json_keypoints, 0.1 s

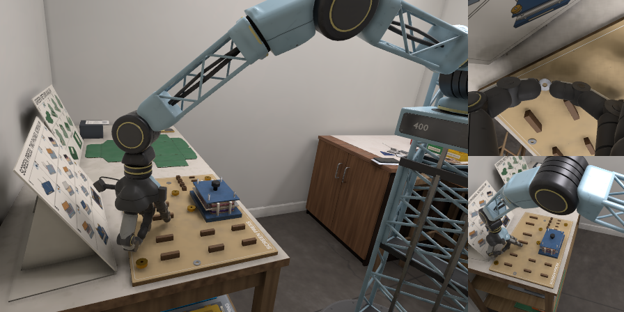R 833 -347 33, 0 0 -100, -68 -73 0, 9, tips 0 -18 158, 30 113 167, 0 14 159, -30 112 168. Camera 1022 241 472, -58 -75 -32, -81 58 9
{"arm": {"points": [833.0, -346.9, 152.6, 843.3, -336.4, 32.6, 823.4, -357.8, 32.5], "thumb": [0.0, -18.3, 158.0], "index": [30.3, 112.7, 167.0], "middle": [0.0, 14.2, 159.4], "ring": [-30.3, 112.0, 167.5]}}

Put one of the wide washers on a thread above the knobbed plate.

{"arm": {"points": [813.9, -355.5, 173.8, 820.6, -348.2, 53.8, 807.6, -363.4, 53.8], "thumb": [0.0, -16.1, 156.4], "index": [30.3, 111.4, 167.8], "middle": [0.0, 10.3, 157.3], "ring": [-30.3, 112.0, 167.8]}}
